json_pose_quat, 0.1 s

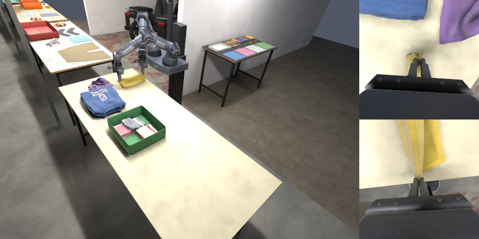R 350 77 100, 0 -4 -100, 0 -100 4, 5. L 602 79 99, 0 -3 -100, 0 -100 3, 9. Base. Camera 1264 1683 1045, -52 -56 -64, -77 63 8
{"right": {"position": [0.350, 0.077, 0.100], "rotation": [0.022, 1.000, 0.002, -0.001], "gripper": 0.005}, "left": {"position": [0.602, 0.079, 0.099], "rotation": [0.014, 1.000, 0.000, -0.001], "gripper": 0.009}, "base": [0.000, 0.000, 0.000]}

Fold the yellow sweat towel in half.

{"right": {"position": [0.349, 0.093, 0.105], "rotation": [0.042, 0.999, 0.002, -0.002], "gripper": 0.000}, "left": {"position": [0.601, 0.094, 0.105], "rotation": [0.039, 0.999, 0.001, -0.001], "gripper": 0.004}}
